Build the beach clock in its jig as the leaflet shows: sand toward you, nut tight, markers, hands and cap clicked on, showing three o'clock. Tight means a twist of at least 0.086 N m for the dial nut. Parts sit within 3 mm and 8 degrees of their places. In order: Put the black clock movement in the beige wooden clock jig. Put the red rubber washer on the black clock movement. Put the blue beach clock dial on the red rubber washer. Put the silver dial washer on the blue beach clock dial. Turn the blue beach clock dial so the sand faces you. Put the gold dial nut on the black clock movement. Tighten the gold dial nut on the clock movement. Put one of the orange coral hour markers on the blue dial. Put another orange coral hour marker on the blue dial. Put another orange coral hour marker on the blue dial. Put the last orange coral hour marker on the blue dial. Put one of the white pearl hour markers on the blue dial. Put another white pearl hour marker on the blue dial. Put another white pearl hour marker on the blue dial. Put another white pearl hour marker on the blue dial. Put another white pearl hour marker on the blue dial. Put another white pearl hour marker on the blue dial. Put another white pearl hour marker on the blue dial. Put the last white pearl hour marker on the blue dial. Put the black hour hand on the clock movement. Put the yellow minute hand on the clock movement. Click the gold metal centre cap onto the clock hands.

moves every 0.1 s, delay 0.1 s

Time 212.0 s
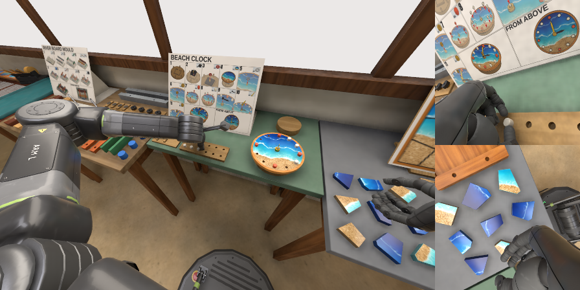C549 R596586289494561579504579439020t515530625i521565625m504565625r487565621l473567609e633551203 L476613354499600504517504402007t518469606i518437608m506456574r490460566l479461559e403548316

hold
Li500505500
Lt500502499i500501499
Lt500499498i500503498m500500498r500499498l500500498
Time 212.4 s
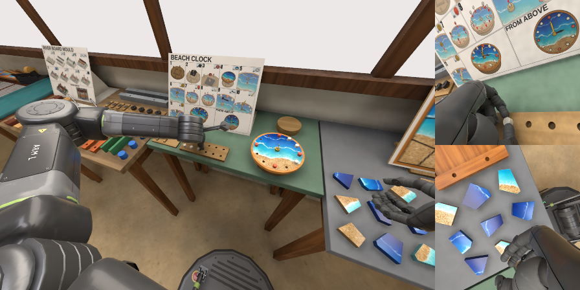C549 R596586289494561579504579439020t515530625i521565625m504565625r487565621l473567609e633551203 L476613354499600504517504402001t518465607i518441608m506456574r490460566l479461559e403548316

Lm500500497r500500497
Lt500497499i500503499m500500497l501500497
Lt500497499m500500497r500500497
Li501504499m500500497r500500497l501499498
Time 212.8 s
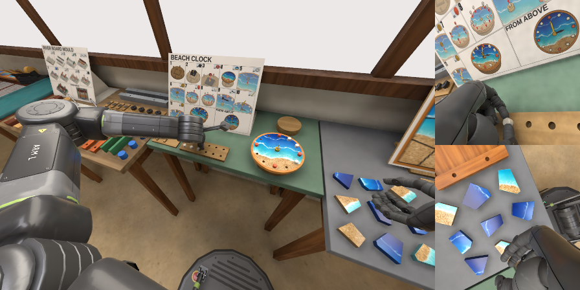C549 R596586289494561579504579439020t515530625i521565625m504565625r487565621l473567609e633551203 L476613354499600504517504402002t518466605i518442607m507456571r490460563l479461557e403548316

Lt501496499m500500497l500500498
Lm500500497r500500497l500500498
Lm500500497l500500498
hold
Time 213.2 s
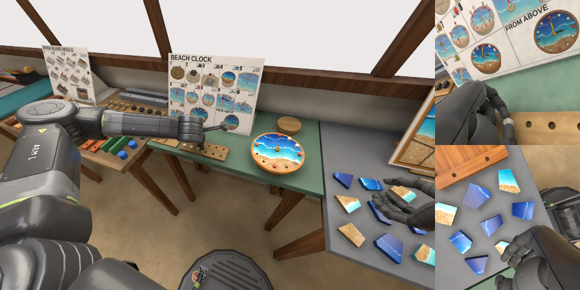C549 R596586289494561579504579439020t515530625i521565625m504565625r487565621l473567609e633551203 L476613354499600504517504402001t518466606i519442608m507456567r490460560l479461554e403548316

Lm500499498r500499498l500499498
hold
L500498499
L500497500r500498499l500499500
L500494500
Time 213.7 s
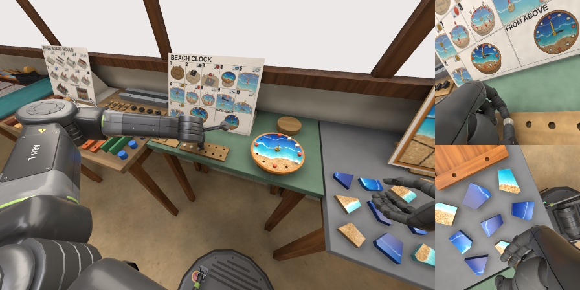C549 R596586289494561579504579439020t515530625i521565625m504565625r487565621l473567609e633551203 L476613354499600504517504402002t518465606i519442608m507455565r490459558l478459552e403548316

L499491499
L502485497
L508479495e508489504
L521477489e519487510
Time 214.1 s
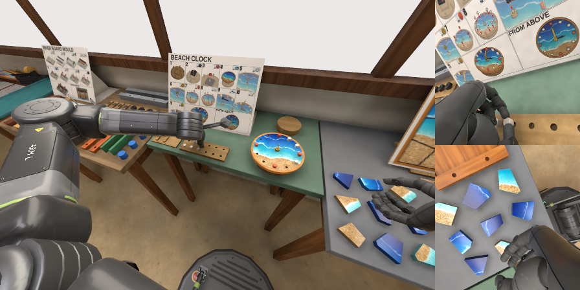C549 R596586289494561579504579439020t515530625i521565625m504565625r487565621l473567609e633551203 L477607354499600504517504402002t518465606i519442608m507455565r490458557l478459552e404546316

L536481481e534489517
L548484476e547491521
L551487473500499500500e554492521
L550486474e555492517
